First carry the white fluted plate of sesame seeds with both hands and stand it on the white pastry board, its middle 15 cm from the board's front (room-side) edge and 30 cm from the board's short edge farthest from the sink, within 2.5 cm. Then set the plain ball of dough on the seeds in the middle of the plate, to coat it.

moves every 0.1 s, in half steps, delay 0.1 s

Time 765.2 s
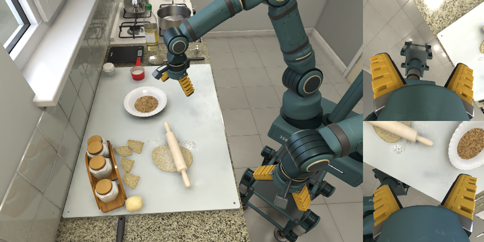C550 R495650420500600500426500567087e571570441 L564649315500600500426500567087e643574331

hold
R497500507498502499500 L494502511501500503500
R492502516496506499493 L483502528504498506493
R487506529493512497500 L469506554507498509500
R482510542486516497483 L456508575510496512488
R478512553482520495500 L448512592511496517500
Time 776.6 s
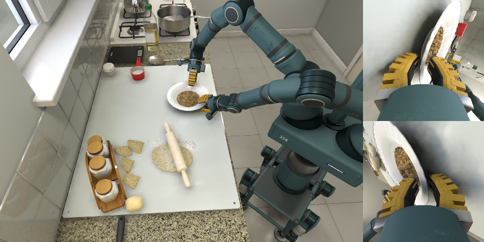C550 R513703486484571431516571569022e555603479 L525703449437556554458417536020e598617379

R504490519 L513492488
R506476530 L520478480
R507462537 L528464476
R504446523 L532450465
R497428492 L538440450
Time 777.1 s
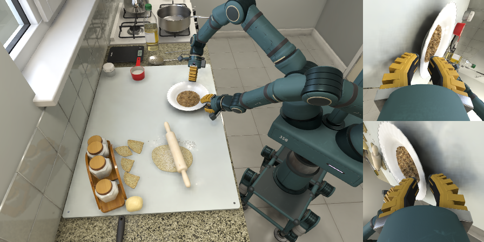C550 R514698491484571431515571569022e557602480 L529698445437556553458417536021e600611376

R488424453502498501500 L542436430501496498500e541424449
R480440422507498505500 L543442416500488496500
R473458408512496509500 L539452408498482495500
R471470401513496511500 L538458405498480495500
R471476397515496512500 L538460399498480493500
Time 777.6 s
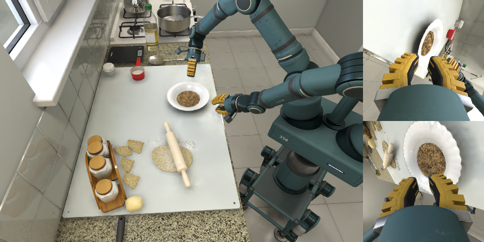C550 R510682479483574434512568573022e563587470 L540683426434557548454418534021e611591364

R471482395515496512500 L539462397498480493500
R471486397515496512500 L537466398498480495500
R471490397516496515500 L535470398498480495500
R473492398516496515500 L535472396498480495506
R473492398515496512500 L537472396498480493500
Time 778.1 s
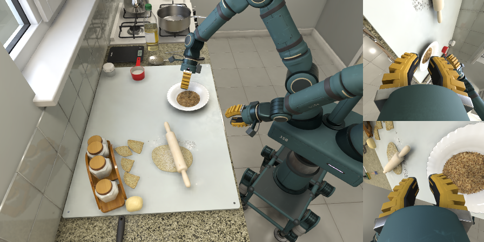C550 R501678448476580446500556583022e568576457 L551673396429562534443421525021e630575349

R471494395515494512500 L537474396498480493520
R471496397515496512500 L535476398498480495500
R473498398515496512504 L534478395498480495535e565474475
R471500395517496513500 L536478394498480495500
R471500395517496513512 L536480394498480495540
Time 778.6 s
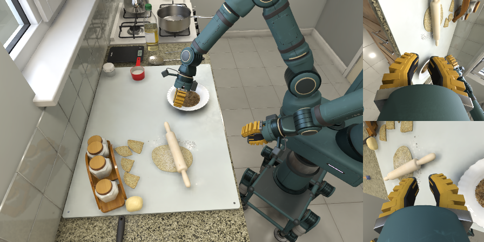C550 R494677423470584455492545589022e567574450 L559667371427565521436424516021e645569341

R472500393516496515500 L536482394498480495533
R471502395514496514520 L536484394498480495524
R471504395515496512500 L539486393498480493500
R473506396517496513506e478510410 L537488396498482495504
R474504394516496515500 L535490402497488497500
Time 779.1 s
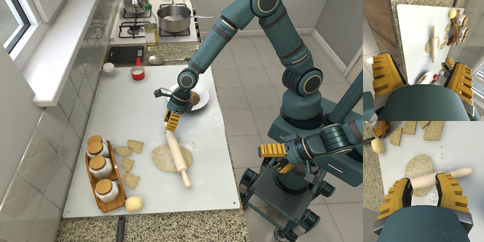C550 R485677392461586467483528594050e559577430 L570661340428570505430428504087e664566332

R472506393514496514506 L531494413499492497500
R472506393515496512500 L523498434
R473508396517496513506 L513500460
R471510395516496515500
R473512398514496514503 L501498498
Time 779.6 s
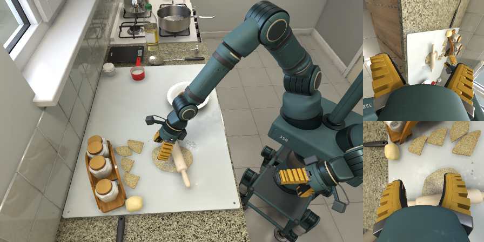C550 R478679366452585477477514596067e559581403 L576660322429571501429429501087e672568325

R473516396515496512500
R473520398513496511500
R474524406
R473528425
R475530454500500500500
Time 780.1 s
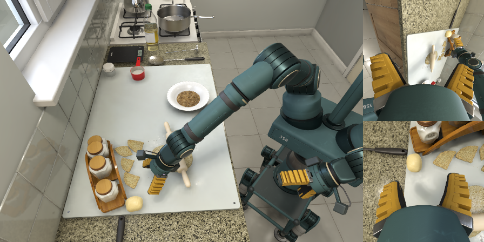C550 R470684337445582484473500596072e561600374 L576660322429571501429429501087e673568324

R484524475
R493512491
hold
hold
hold
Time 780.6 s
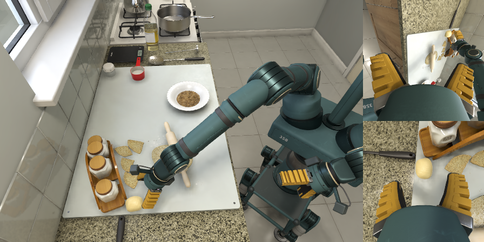C550 R467688332445582484473500596072e559605371 L576660322429571501429429501087e673568324

R487516495500500500496
R475532493
R465550491
R461556490
R466552489
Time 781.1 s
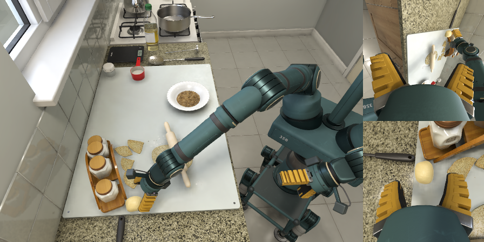C550 R461696330445582485473500596069e553616370 L576660322429571501429429501087e673568324

R473544492
R481532495
R486522497
R493510497
hold
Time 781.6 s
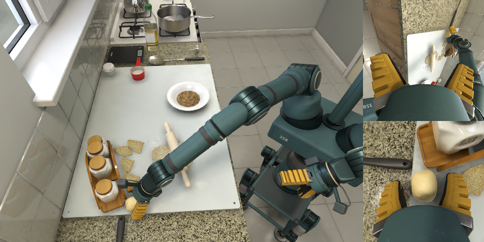C550 R455705329445582485473500596069e549626370 L576660322429571501429429501087e673568324

hold
R502500501500500500467
hold
hold
hold
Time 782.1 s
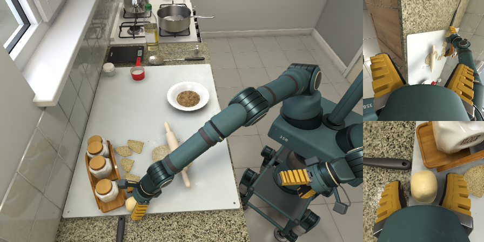C550 R455705329445582485473500596054e549626370 L576660322429571501429429501087e673568324

hold
hold
R500496500
R500482500
R499462502
